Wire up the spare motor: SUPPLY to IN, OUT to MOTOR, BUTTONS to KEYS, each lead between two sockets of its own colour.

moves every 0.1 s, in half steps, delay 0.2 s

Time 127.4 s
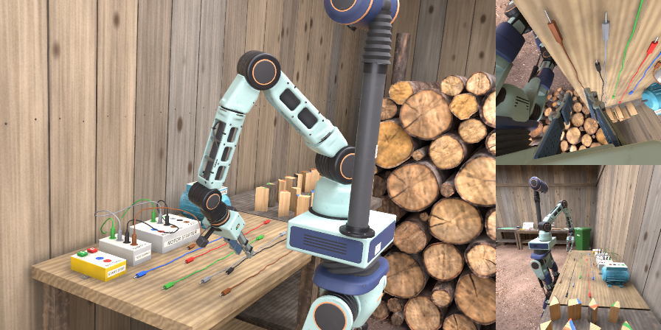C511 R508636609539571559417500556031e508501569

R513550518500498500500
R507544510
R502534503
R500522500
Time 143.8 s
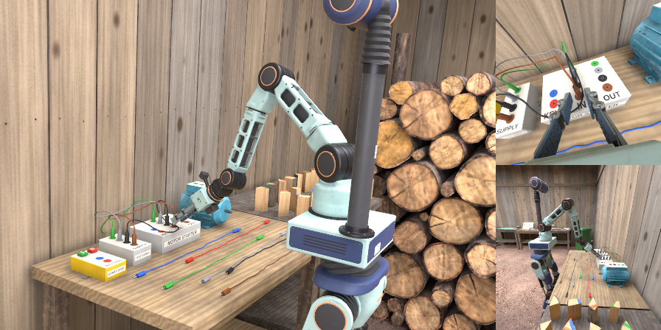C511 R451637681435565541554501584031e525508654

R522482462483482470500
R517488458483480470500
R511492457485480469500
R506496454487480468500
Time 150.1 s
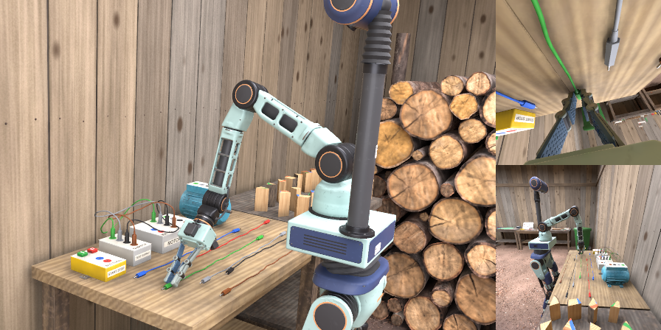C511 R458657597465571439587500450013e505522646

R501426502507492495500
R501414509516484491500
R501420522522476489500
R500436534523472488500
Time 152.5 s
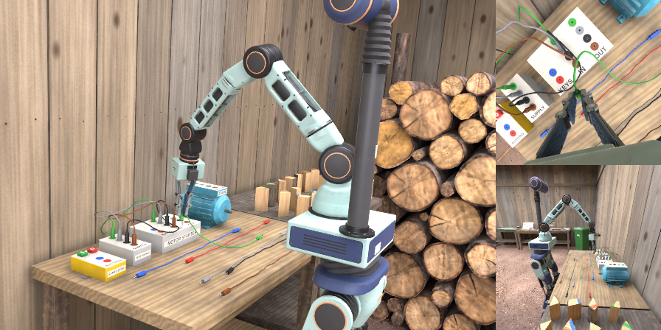C511 R454624668488598517584501554013e513495617

R494490573520472518500
R492490575518472519500
R489490581519476523500
R484492590521484526500
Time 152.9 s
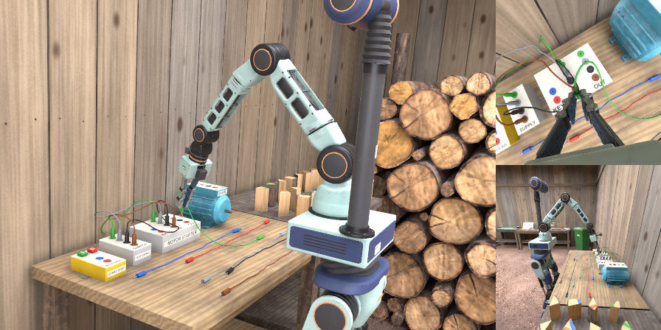C511 R453622682474593527572500569013e518493626

R467502585521490526500
R450516570519496526500
R444528552514500520500
R453534534508500511500
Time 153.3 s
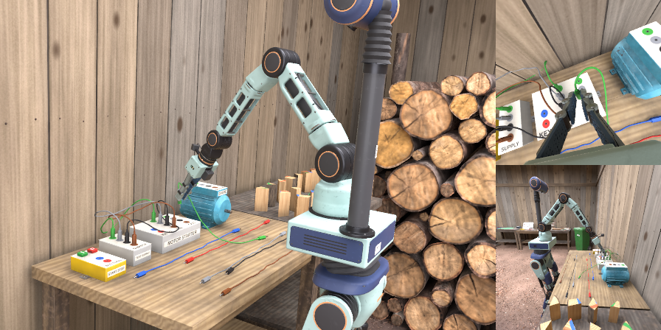C511 R448621702452580536559500580013e527497643

R467534516
R485532506
R496520501
R502508499
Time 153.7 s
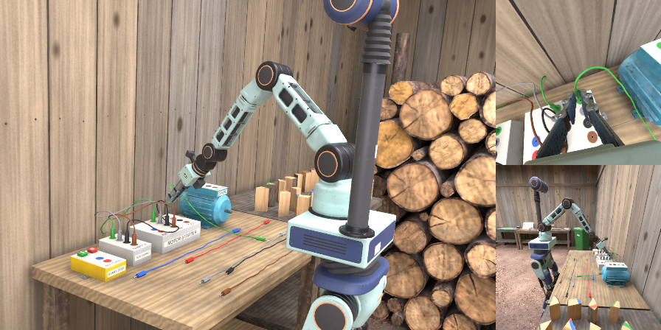C511 R438627710444573540559500581013e522507651

R502502499
hold
hold
hold
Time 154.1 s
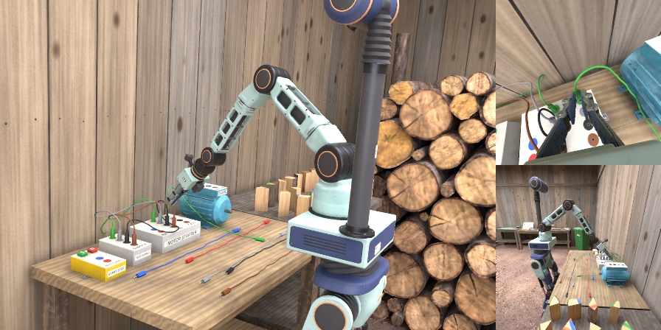C511 R438630710444572540559500581013e521509652

R496512498501502502500
R493522497504502502500
R496526498
R499526498
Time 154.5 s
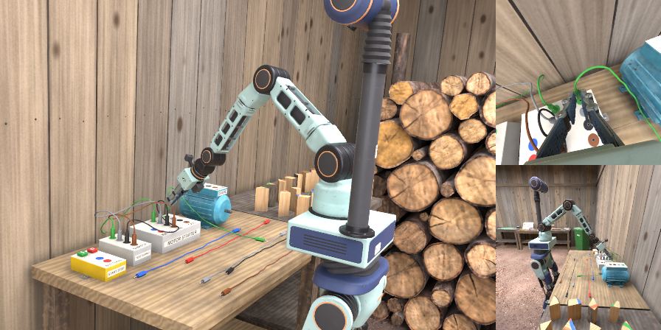C511 R438631710444572541559500581013e520510652

R501528502
R500528500
R500534500
R502538499
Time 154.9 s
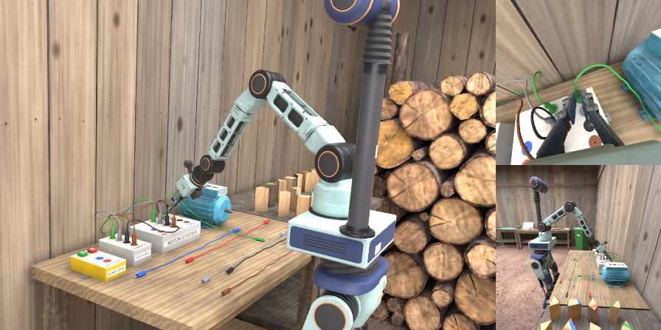C511 R437636710444571542560499580013e517514652

R502538499
hold
hold
hold
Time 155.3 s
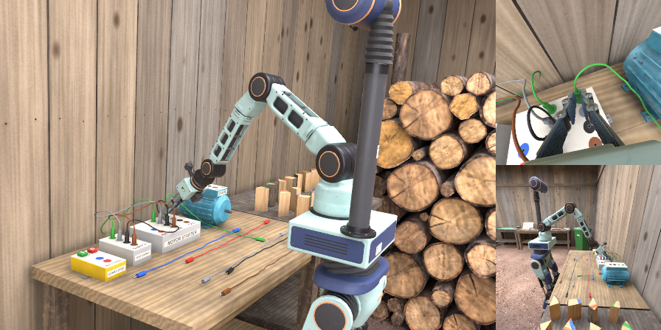C511 R437637710442568544559499580013e517516654

R503540498
R502544499
R502542499
hold
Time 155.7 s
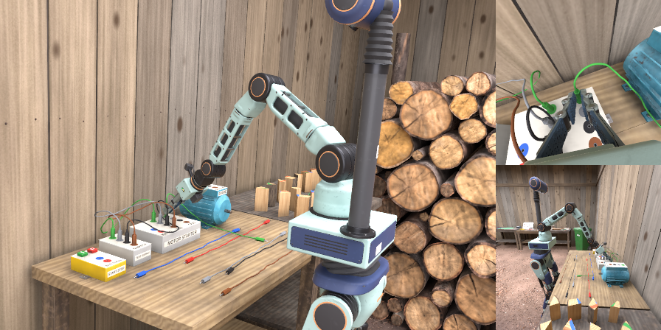C511 R437638710442568544559499580013e517516654

hold
R503514498
R503504498495500493510
R503500498
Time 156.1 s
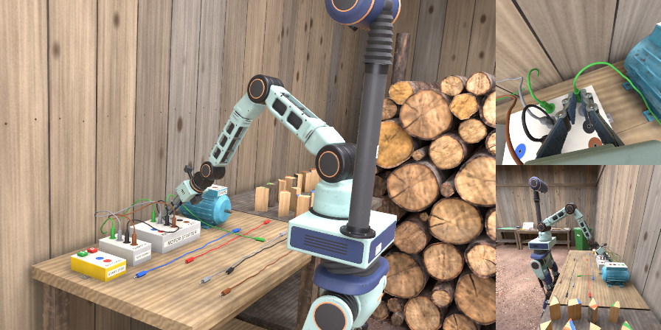C511 R437640710442569544559499580012e516517654

hold
hold
R503496498500500500508
R520480486499500498500
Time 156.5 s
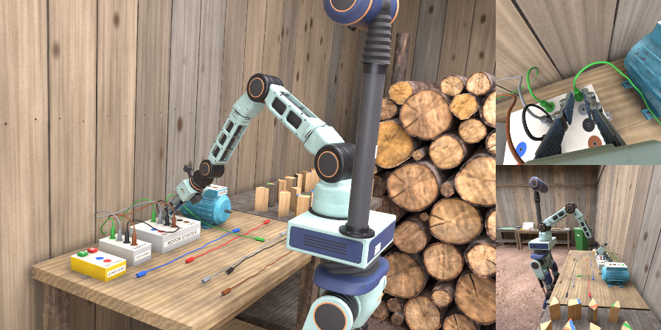C511 R437640710444571542559499580023e516516653

R539460475497500495500
R553456474490500485500
R563466477481500474500
R568478486476498470500
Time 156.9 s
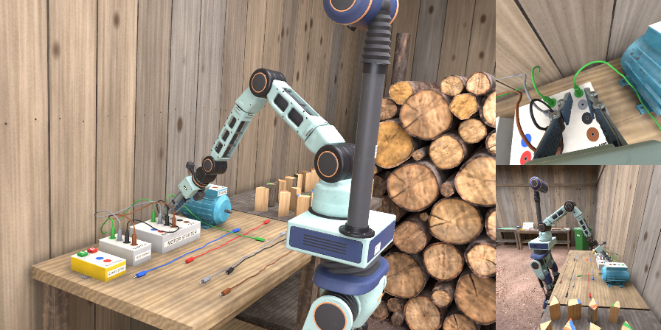C511 R441635707445572542559499580031e519510651

R571488493475496469500
R572496500477496467500
R571502503477496467500
R572506505480494468500
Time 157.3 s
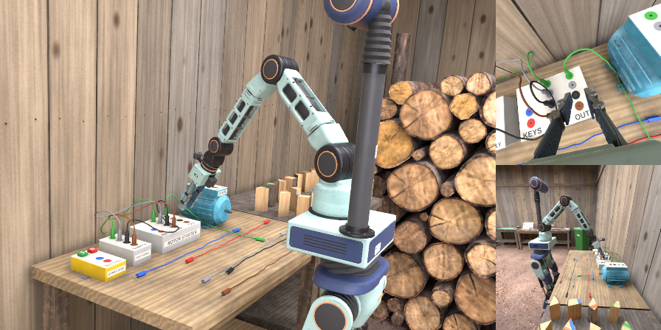C511 R456630704461587529558499581031e527501648

R572508508480494468500
R570506504478494469500
R571506506480494468500
R573506506480494468500
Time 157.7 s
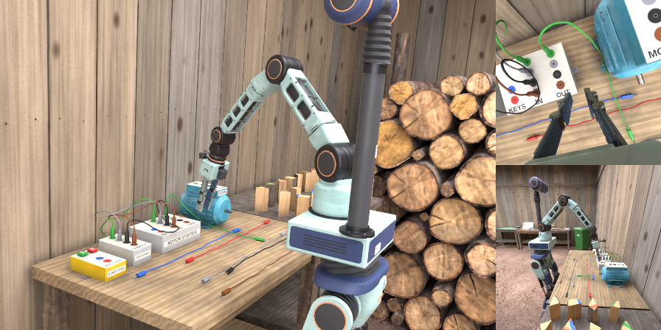C511 R471630705482598513555499583031e530502651

R571506506478494466500
R571506506481494467500
R570506504481494467500
R571506503481496467500
